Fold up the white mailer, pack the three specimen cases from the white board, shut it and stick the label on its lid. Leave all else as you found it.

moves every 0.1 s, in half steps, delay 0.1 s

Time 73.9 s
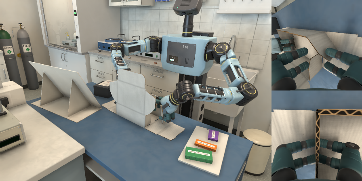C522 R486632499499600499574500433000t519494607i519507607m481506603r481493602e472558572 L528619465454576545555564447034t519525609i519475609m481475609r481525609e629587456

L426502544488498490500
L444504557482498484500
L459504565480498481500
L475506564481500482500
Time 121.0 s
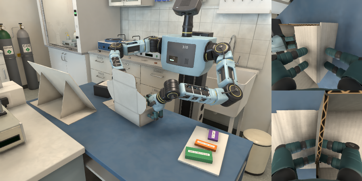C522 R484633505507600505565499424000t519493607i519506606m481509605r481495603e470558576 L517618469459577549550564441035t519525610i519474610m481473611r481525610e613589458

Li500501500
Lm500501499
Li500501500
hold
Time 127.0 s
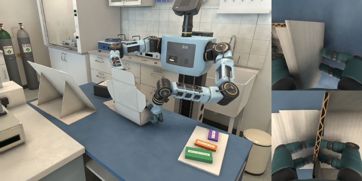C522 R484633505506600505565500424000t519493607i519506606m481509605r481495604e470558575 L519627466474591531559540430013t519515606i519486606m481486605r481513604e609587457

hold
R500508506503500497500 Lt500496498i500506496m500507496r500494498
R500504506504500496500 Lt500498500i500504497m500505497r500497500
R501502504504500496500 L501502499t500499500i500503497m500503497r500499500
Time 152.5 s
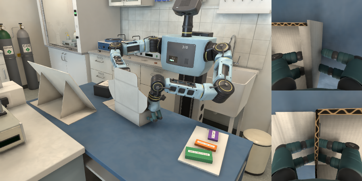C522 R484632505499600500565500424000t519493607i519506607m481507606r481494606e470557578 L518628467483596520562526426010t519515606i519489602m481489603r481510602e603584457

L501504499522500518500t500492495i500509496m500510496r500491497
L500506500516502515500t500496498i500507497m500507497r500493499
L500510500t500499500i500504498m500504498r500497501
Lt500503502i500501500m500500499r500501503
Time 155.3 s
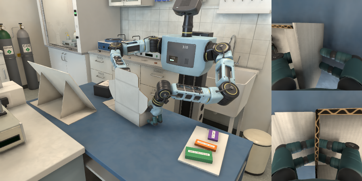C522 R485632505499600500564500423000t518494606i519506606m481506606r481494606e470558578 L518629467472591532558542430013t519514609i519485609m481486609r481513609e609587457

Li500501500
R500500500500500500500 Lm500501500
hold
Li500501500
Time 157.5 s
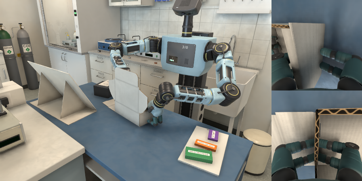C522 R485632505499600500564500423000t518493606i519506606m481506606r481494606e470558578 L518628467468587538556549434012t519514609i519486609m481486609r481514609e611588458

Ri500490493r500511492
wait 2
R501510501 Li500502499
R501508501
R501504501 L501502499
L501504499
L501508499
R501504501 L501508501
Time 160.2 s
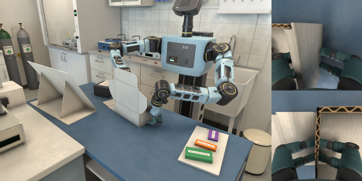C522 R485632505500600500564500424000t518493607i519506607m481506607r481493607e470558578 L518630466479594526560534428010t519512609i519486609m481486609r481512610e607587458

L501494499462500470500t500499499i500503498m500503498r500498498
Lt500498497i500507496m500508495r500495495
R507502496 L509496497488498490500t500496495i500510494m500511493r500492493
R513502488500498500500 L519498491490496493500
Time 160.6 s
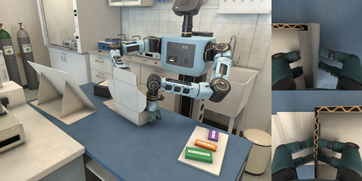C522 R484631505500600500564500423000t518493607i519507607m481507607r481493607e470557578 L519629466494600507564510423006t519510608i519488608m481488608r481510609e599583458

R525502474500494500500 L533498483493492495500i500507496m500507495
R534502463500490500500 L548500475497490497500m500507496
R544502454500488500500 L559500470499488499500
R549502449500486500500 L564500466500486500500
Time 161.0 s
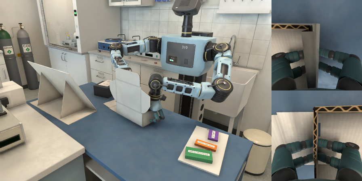C522 R488631501500600500567500426000t518493607i519507607m481507607r481493607e471558575 L524629463496600504567505426005t519510608i519489607m481489608r481510608e601582457

R544502454500488500500i500493495m500493495 L561498468500488500500
R537502460499490499500 L550500475500490500500
R527502473499492499500 L536498483
R518502484 L523500490501496499500
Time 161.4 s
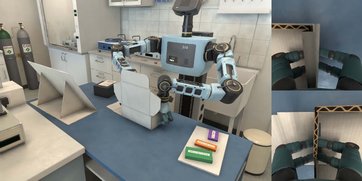C522 R494631495500600500571500430000t518493607i519507607m481507607r481493608e474559566 L532629458496600503571506430005t519510608i519489607m481489608r481510608e611583454

hold
hold
hold
hold
hold
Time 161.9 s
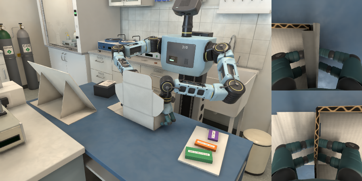C522 R496631492500600500573500431000t518493607i519507607m481507607r481493607e475559564 L535629457496600504573506431005t519510608i519489607m481489608r481510608e613582454

L501498501
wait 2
Rt500502499i500496498m500496498r500504498 Lt500498498i500503498m500503498r500496497
Rt500500501i500500501m500500501r500500501 L501498501t500499500i500500499m500499500r500499500
Rt500498500i500502500m500502500r500498500 Lt500502500i500498500m500498500r500502500
Rt500496500i500504500m500504500r500496500 Lt500504500i500496500m500496500r500504500
Rt500489500i500511500m500511500r500489500 L501498501t500511500i500490500m500490500r500512500
Rt500483501i500517501m500518501r500482501 Lt500520507i500478509m500478508r500522507
R501498501t500487501i500514501m500514501r500487501 Lt500518508i500483508m500482508
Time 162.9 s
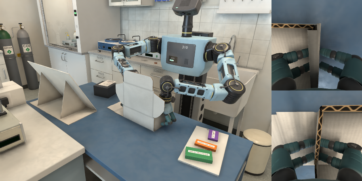C522 R496632492500600500573500431008t518487608i519512608m481512608r481488608e475560564 L535629457496600504572506431015t519515608i519484608m481484608r481515609e613582454

Rt500494501i500508501m500508501 Li500489506m500489506r500512506
hold
hold
L500498503497500500500
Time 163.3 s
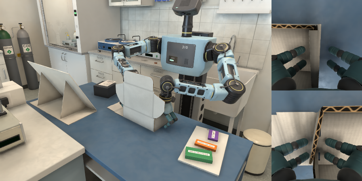C522 R496632492500600500573500431033t518475609i519525609m481525609r481475609e475560564 L535629457496600504572506431049t519533616i519468616m481468616r481533616e613582454

L498498504496500498500
L497498506
L495498507497500497500
L493498507496500496500
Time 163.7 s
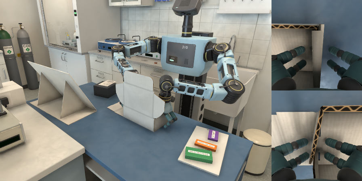C522 R496632492500600500573500431033t518475609i519525609m481525609r481475609e475560564 L534629457497600502572504431049t519533616i519468616m481467616r481533616e613582454

L493498507496500496500
R504478504e499486499 L494498505496500496500
R510438507500502500500e494464503 L494498505496500496500
R512402510 L494496505
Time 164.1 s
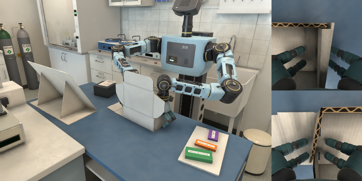C522 R496631492500600500573500431033t518475609i519525609m481525609r481475609e475559564 L533629458499600501573501431049t519533616i519468616m481467616r481533616e610582454

R510382507 L493496507496502496500
R492394518496502496500 L493496507
R463428537488502487500 L493498507496502496500
R434462558480502478500 L494498505496500496500
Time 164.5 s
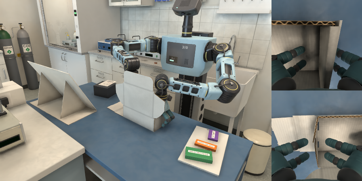C522 R496614494501600498572498430033t518475609i519525609m481525609r481475609e473552566 L532628458501600499572498431049t519533616i519468616m481467616r481533616e608582454

R418486573476500474500 L493498507496500496500
R414508577476500474500 L493504507
R418532576478500477500 L497516506
R428556569482500481500e499526599 L501524501
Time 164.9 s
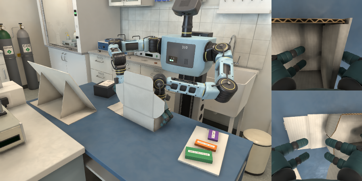C522 R484612504515598485570479432033t518475609i519525609m481525609r481475609e468553586 L531629459504600497572495431049t519533616i519468616m481467616r481533616e605582455

R437576561486500485500e504524578 L503524500
R447578552489500488500 L503516500
R460570542 L503514500
R472550529496500496500 L503512500499500499500i500499501m500499501
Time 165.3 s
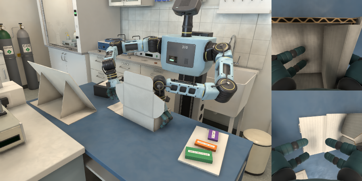C522 R474623514523595478568468434033t518475609i519525609m481525609r481475609e468557600 L531631459503600497572496431049t519533616i519468615m481468616r481533617e605582455

Li500498501
L504512499m500498501
Li500498502
Li500497502m500498502
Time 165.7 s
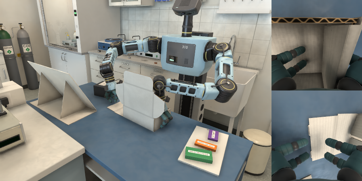C522 R472627516525594476567466434033t518475609i519525609m481525609r481475609e469559603 L531631459503600497572496430049t519533616i519468615m481468615r481533617e605582455

hold
Lm500497502r500500499
R501500499 Li500497502
hold
R502500496
Li500496502m500497502
hold
Li500496502m500496502
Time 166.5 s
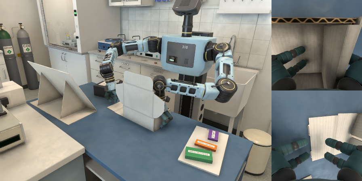C522 R472628516525594477567466434033t518475609i519525609m481525609r481475609e469559603 L531631459503600497572496430049t519533616i519468616m481468616r481533616e605582455

Li500496502r500501500
Lt500501501i500496503
hold
R501502499 Li500495503
R501516499 Lm500496503
R504528499499498501500
R507526496 Lt500499499
R510516490 Li500495503
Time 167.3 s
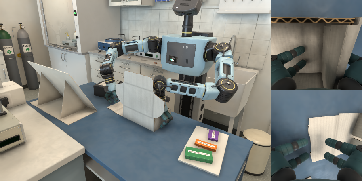C522 R472629516525594477567466434033t518475609i519525609m481525609r481475609e469560602 L531631459503600497572496430051t519534617i519467616m481467616r481533616e605582455

R516506485 Lm500496502r500501501
R521500481
R518500484t500499500
R513496488 Lm500495502
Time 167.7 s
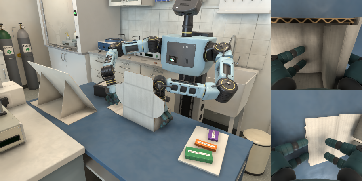C522 R474631514524594476568466435033t518475609i519525609m481525609r481475609e469561601 L531631459502600497572496430049t519533616i519467616m481467616r481533617e605582455

R512492489
R512484489 Li500494503
R515470486t500501499 L503514500i500493503
R518456484 Lm500494502r500500499
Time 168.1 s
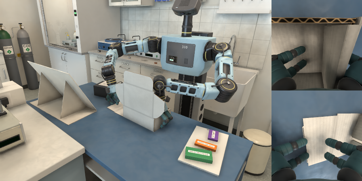C522 R474630514524594476568466435035t519474611i519525609m481525609r481474610e469561600 L531631459503600497572496430049t519533616i519468616m481468616r481534617e606582455

R523448478t500502499i500497499m500497499r500503499
R531444471t500504498i500495498m500495498r500506497 Li500492502m500493502r500499499
R541448462i500494498m500494498
R547454459500498497500i500497499m500497499r500505498e496482466 Li500491502
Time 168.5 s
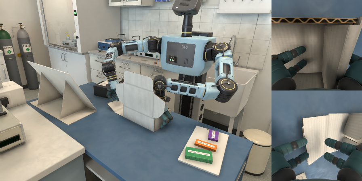C522 R476623512523594476568467435033t519474611i519523608m481523608r481474610e468558600 L531631459503600497572496431048t519533616i519469616m481468616r481533616e606582455

R531478474e498492480
R506500497i500498500m500498500r500503500e500500500 Lm500493502
R485518516i500499500r500502501e502504520 Li500491503
R475526526i500499501m500499501r500501502
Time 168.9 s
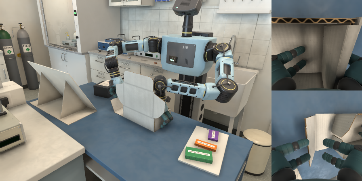C522 R480617508524594477568467435026t519478608i519519607m481519607r481478606e468556597 L531631459502600497572496431049t519533616i519468616m481467616r481533616e606582455

R473528527t500498501i500505502m500505502r500498503
R472528529
R471532530 Lt500501500
R471534530 Li500491503
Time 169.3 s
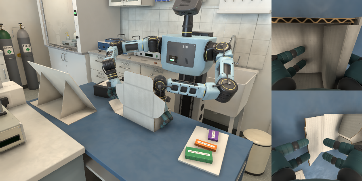C522 R476621512525594476568466435029t519476609i519522609m481522609r481477608e468557600 L531631459502600497572496431049t519533616i519467616m481467616r481533616e606582455

R477526522t500499501i500502501m500502501r500498501
R487516512t500499500i500502500
Rt500499500 Li500490503r500501501
Ri500501500m500501500
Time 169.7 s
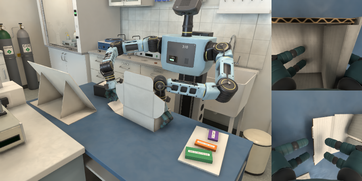C522 R472625516525594476568466435033t519475610i519524610m481524610r481476610e469559603 L531631459502600497572496431050t519533616i519467616m481467616r481533616e606582455

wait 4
R499500501 Lt500501501r500500499
hold
Lr500499499
Li500489503
hold
Lt500499499
hold
R500504500 Lr500501500
R500522500
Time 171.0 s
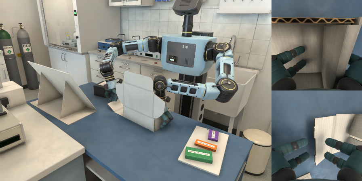C522 R472625516525594476568466435034t519475609i519525609m481525610r481475610e469559603 L531631459502600497572496431050t519533616i519467616m481467616r481533616e606582455

R502540496
R510540488
R523526478
R538508465497500497500
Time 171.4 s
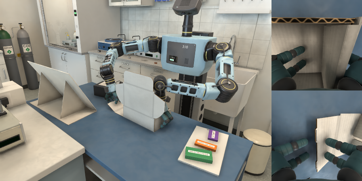C522 R472630515525594477568466435034t519475609i519525609m481525610r481475610e469560602 L531631459502600497572496431050t519533616i519467616m481467616r481533616e606582455

R550494454495500494500 Li500489503
R556480448490500490500e497498467 Lr500501501
R554464450489500488500e498498474
R544434456488500490500e496486484
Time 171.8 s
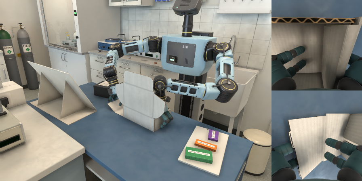C522 R479630509527593475567463436034t519475609i519525609m481525610r481475610e469562597 L531631459502600497572496431050t519533616i519467616m481467616r481533616e606582455

R540408463490500490500e496478490
R544396459e495468477
R556400448499500499500e498470453
R569420436505500506500r500501499e501472425 Lm500494502r500500499
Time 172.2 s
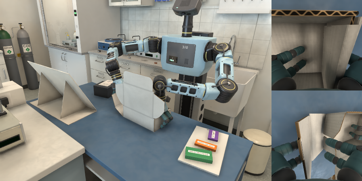C522 R487616501532590469565456438034t519475610i519525609m481525610r481474610e468559595 L531631459502600497572496430050t519533616i519467617m481466617r481534617e606582455

R578442425511500512500e508472403
R585470421514500515500e517478386
R576488426512500513500e522482392 Lm500495501
R534494469505500506500t500501500
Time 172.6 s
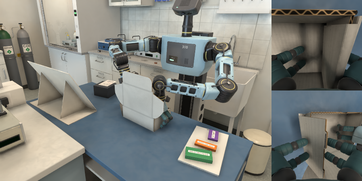C522 R499607490527593475567463436034t519475609i519525609m481525610r481475609e469554581 L530630459502600497572497430051t519533616i519466617m481466617r481533616e605582455

R482492516497500497500 Li500491502
R441494557489500488500 Lm500496501
R422498575485500484500 Li500492501m500496500
R416502580481500482500 Lm500497500
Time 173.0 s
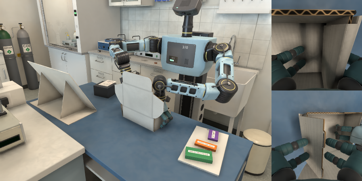C522 R497606492528592473567461436034t519475610i519525609m481525610r481475609e469554579 L531630459502600498572497430051t519533616i519466617m481466617r481533616e605583455

R418500579480500478500 Li500492501
R425480572476500474500e504508611
R432462565471500469500e509500598 Li500492501m500497500
R437464561470500471500t500499500
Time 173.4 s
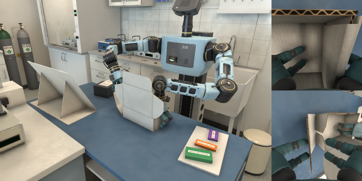C522 R484605504539584463561446442033t519476610i519525609m481525610r481475609e468557598 L530631459502600497572497430051t519533616i519466617m481466617r481533616e605583455

R437486561474500472500 Lr500501500
R438530557482500481500 Li500493501m500497500
R446572550492500491500
R466602531500500500500
